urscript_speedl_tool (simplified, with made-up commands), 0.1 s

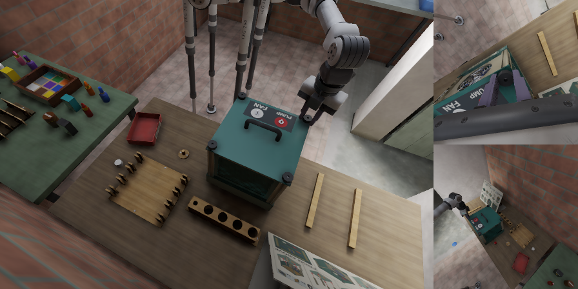R 297 496 425, 0 100 0, 72 0 -69, 27. Base. Camera 748, 3 84 54, 100 -3 0

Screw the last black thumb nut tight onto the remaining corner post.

speedl(in_tool([0.000, 0.000, 0.000, 0.00, 0.00, 2.09]), a=5)
rq_move(207)
set_base([0.000, 0.000, 0.00])
